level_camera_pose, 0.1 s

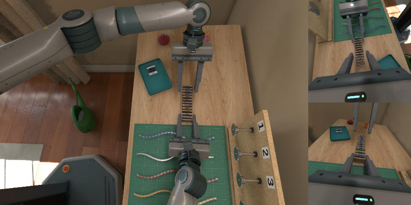R 80 688 191, 6 50 86, 100 0 -8, 43. L 84 623 292, -4 84 -55, -100 -1 6, 51. Camera 710, -7 93 35, 100 7 0
R520672298506550586600500492043 L521656323496584445400499506051

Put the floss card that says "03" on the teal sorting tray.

R520672298506550586600500492033 L522663322496582443400500507051
